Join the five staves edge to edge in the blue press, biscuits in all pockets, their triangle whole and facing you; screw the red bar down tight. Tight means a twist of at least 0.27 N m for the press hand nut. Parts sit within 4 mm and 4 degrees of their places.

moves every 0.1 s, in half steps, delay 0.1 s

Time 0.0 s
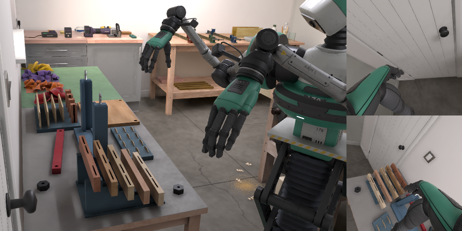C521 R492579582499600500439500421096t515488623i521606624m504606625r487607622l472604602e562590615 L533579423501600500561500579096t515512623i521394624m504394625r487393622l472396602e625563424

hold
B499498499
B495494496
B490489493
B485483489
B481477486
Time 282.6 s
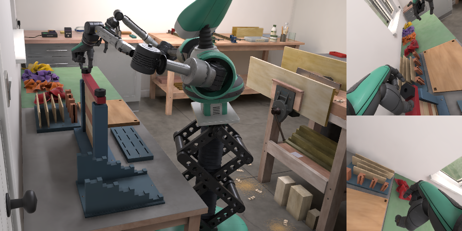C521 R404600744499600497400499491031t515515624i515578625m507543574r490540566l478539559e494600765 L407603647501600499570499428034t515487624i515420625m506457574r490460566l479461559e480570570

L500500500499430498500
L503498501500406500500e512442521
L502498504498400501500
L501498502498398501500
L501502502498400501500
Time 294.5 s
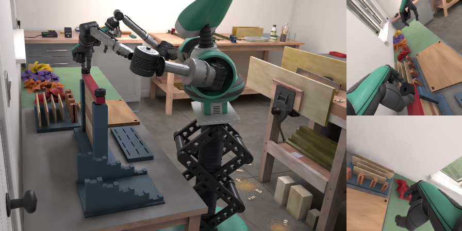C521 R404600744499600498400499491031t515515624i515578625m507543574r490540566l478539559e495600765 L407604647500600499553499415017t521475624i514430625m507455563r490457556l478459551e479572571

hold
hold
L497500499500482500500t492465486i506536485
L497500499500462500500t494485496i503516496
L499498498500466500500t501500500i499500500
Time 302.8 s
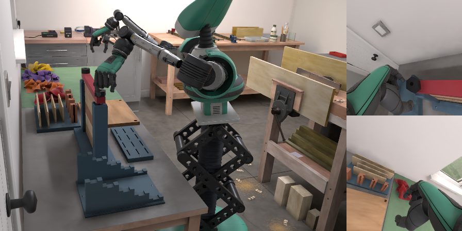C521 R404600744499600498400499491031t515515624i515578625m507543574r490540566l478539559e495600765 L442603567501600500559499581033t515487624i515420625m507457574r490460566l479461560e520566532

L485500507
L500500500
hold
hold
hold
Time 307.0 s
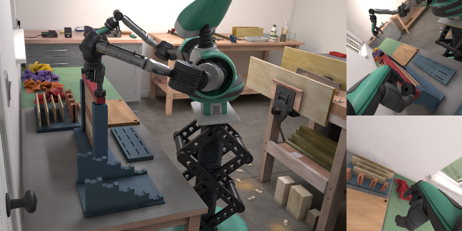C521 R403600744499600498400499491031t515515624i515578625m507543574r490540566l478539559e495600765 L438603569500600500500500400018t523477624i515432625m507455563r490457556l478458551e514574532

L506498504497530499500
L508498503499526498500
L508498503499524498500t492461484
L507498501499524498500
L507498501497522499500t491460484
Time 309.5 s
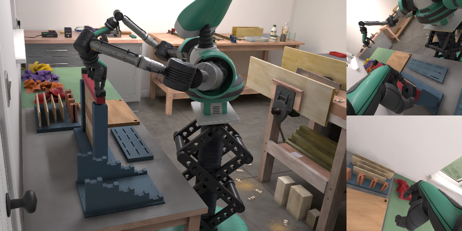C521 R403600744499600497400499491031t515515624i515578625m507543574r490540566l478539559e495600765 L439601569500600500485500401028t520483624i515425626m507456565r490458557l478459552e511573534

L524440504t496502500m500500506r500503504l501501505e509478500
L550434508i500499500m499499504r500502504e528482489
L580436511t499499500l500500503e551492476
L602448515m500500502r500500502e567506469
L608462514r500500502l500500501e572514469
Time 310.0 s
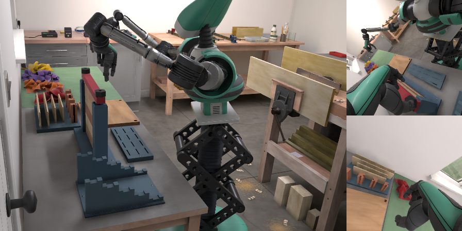C521 R403600744499600497400499491031t515515624i515578625m507543574r490540566l478539559e495600765 L450587571499600500485500401034t516487624i515419625m506456573r490461564l478461558e516570532

L594476514e563516475
L569486510501500497500r500499501e545514483
L543494507e524512491
L519500502
hold
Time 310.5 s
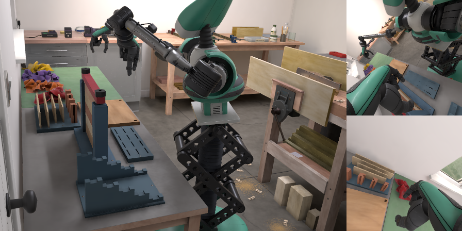C521 R404600744499600497400499491031t515515624i515578625m507543574r490540566l478539559e495600765 L468582573499600500485500401034t516487624i515419625m506457574r490460566l478461559e529573527

hold
hold
hold
hold
hold
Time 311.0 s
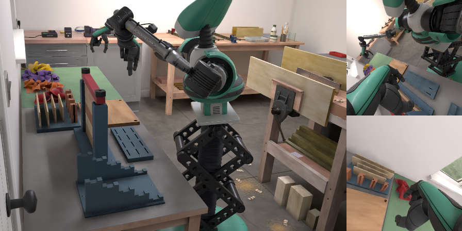C521 R404600744499600497400499491031t515515624i515578625m507543574r490540566l478539559e495600765 L468582573500600500485500401034t516487624i515419625m506457574r490460566l478461559e529574527

hold
hold
hold
hold
hold
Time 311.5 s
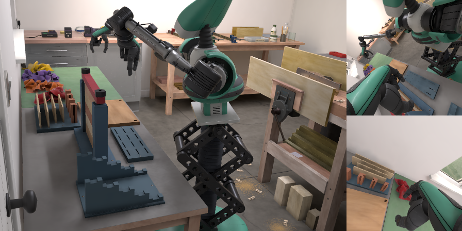C521 R404600744499600497400499491031t515515624i515578625m507543574r490540566l478539559e495600765 L468582573500600500485500401034t516487624i515419625m506457574r490460566l478461559e529574527

done
